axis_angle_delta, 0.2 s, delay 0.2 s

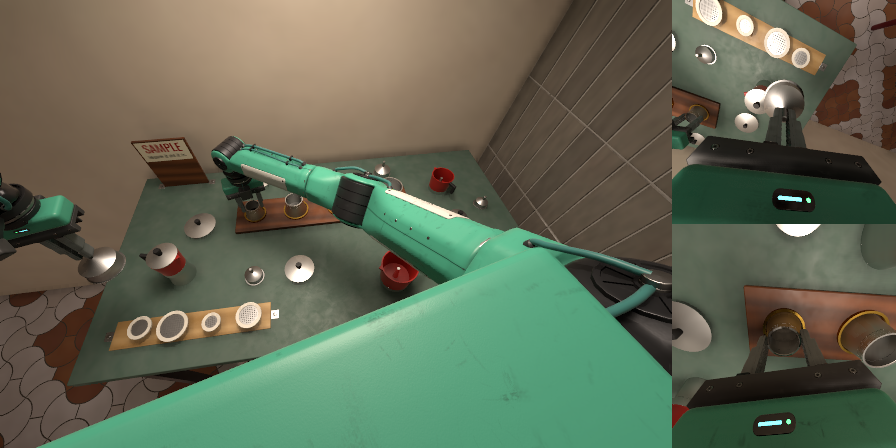R 710 40 62, 0 0 -100, 1 -100 0, 47. L 520 346 277, 0 0 -100, 0 100 0, 7. Base. Camera 123 -23 714, 53 -21 -82, -36 -93 0

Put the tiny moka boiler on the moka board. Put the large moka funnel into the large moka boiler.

right position: 0.0 0.0 -0.1; rotation: -0.57 0.82 -0.08 0.1; gripper: 6.0
left position: 0.1 0.0 0.0; rotation: 0.85 0.52 -0.01 0.1; gripper: 0.0
base: 0.0 0.0 0.0
